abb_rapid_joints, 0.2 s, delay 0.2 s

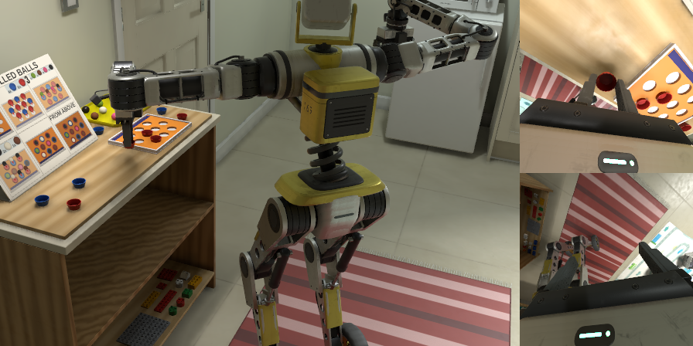R joints 46 101 -25 124 -71 104 -150, 279 -395 245, 0 0 -100, 0 -100 0, 110. L joints 78 98 -87 111 -92 80 -96, 308 478 81, 0 1 -100, 94 -33 0, 35. Torso joints 379. Base. Camera -1310 759 851, 80 -35 -48, -38 -92 4
T_ROB_R: MoveAbsJ [46.5,101.0,-25.0,123.9,-71.0,103.6,-150.3], vmax, fine, tool0;
T_ROB_R: g_MoveTo 110.0;
T_ROB_L: MoveAbsJ [77.6,98.4,-87.4,110.8,-92.0,80.5,-96.5], vmax, fine, tool0;
T_ROB_L: g_MoveTo 34.9;
Set_torso [379.1];
Set_base [0.0,0.0,0.0];

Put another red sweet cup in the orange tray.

T_ROB_L: MoveAbsJ [77.6,81.1,-84.2,103.3,-93.7,84.1,-86.9], vmax, fine, tool0;
T_ROB_L: g_MoveTo 32.1;
